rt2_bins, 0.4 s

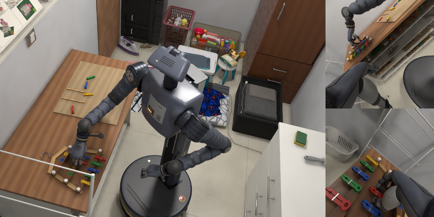R 472 -171 43, 1 0 -100, 81 59 1, 27, tips 15 25 125, 22 67 125, 4 68 124, -11 51 118, -21 39 60. L 199 137 35, 0 0 -100, -50 86 0, 96, tips 15 12 123, 21 -106 124, 4 -106 125, -13 -107 122, -28 -104 102. Base. Camera 870 747 1622, -49 -46 -74, -77 63 11

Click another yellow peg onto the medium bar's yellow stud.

0 118 118 147 128 128 151 191 128 130 128 127 127 129 127 127 129 128 124 125 128 128 128 128 128 128 128 128 128 0 128 128 128 128 128 128 128 128 128 128 128 128 128 128 128 128 128 128
